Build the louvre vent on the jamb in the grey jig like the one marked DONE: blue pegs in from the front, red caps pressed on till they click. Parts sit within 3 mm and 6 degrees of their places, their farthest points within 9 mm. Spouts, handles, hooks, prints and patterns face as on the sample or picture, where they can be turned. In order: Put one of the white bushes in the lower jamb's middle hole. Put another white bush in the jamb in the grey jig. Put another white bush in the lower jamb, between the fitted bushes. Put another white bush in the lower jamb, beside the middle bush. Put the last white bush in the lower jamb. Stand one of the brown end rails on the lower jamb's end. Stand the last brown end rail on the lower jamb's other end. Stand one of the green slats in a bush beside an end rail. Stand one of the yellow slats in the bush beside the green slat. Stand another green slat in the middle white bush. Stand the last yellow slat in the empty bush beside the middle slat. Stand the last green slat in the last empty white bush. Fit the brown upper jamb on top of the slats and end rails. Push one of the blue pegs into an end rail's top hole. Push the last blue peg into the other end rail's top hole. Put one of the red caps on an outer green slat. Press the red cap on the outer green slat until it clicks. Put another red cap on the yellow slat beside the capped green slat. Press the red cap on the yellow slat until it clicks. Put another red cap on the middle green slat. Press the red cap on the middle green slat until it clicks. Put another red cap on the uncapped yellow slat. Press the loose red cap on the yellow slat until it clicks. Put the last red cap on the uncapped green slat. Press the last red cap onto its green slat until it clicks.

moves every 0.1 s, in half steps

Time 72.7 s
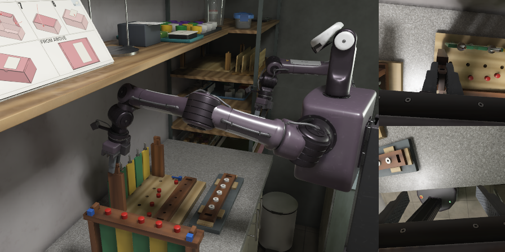C522 R582650635480596478543529586110e668581629 L433648522479597508536500593012e511575474

L584472497
L600490496
L607496495500500500500e510488434
L610500498e515480447
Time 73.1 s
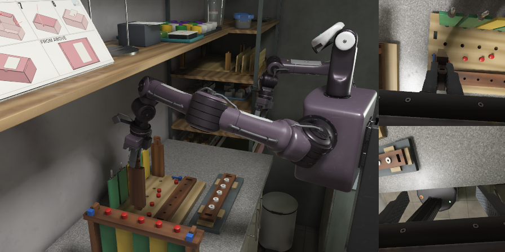C522 R582650635479595478543529586110e668581629 L451643522478597508536500593012e513570456

L612500499e516482459
L613500497e517482466
L613500497e517480475
L613500497e512484479
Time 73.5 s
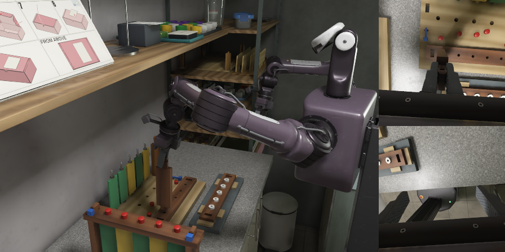C522 R582650635480595478543529586110e668581629 L478643522478597508536501593012e517566447

L613500497e512482488
L613500497e515474496
L610502498e513476502
L601502498e510478507
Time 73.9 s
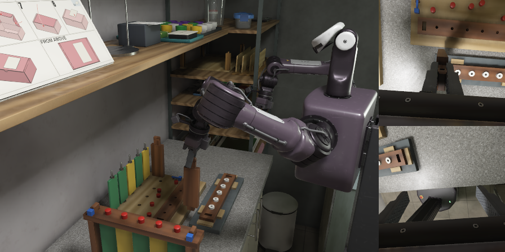C522 R582650635480595478543529586110e668581629 L500643522478597508536501593012e520561444

L586504498e514472513
L555512498e508478515
L526518497e498494513
L510516498
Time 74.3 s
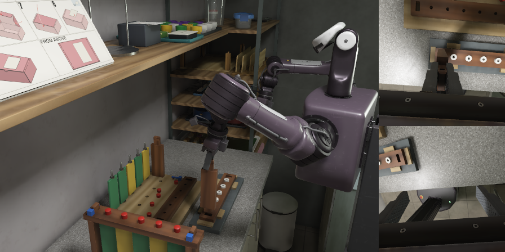C522 R582650635479595478543529586110e668580629 L516645522478597508536501593012e522557446

L501508498
L499502497
hold
hold
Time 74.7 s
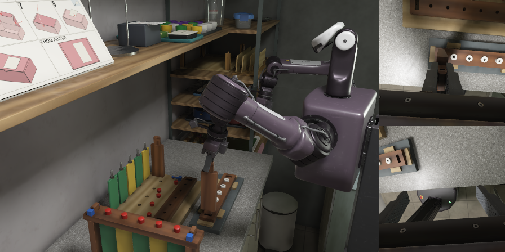C522 R582650635480595478543529586110e668581629 L516647522479597508536501593012e521558446

hold
hold
hold
hold
L498498499
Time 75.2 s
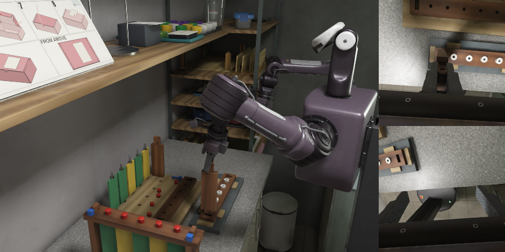C522 R582650635480595478543529586110e668581629 L516647522479597508536501593012e521558446

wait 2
L502498496
hold
L502500496
L503508499
